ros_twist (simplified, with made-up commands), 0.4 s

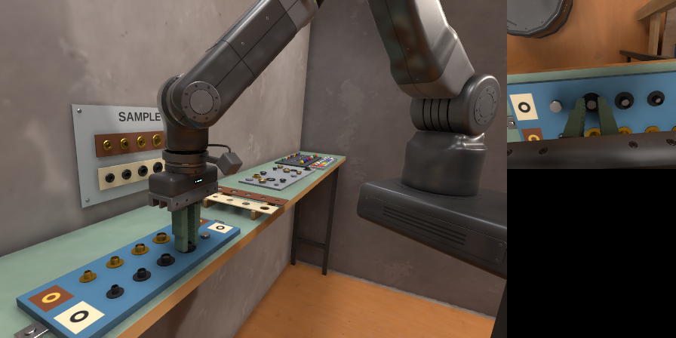R 182 535 28, 0 0 -100, -53 85 0, 16. Base. Camera -217 654 244, 83 -51 -22, -51 -86 5

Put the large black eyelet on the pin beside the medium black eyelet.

twist: {linear: {x: -0.002, y: 0.001, z: 0.000}, angular: {x: 0.00, y: 0.00, z: 0.00}}
gripper: {position: 0.032}
cmd_vel: {linear: {x: 0.000, y: 0.000}, angular: {z: 0.000}}
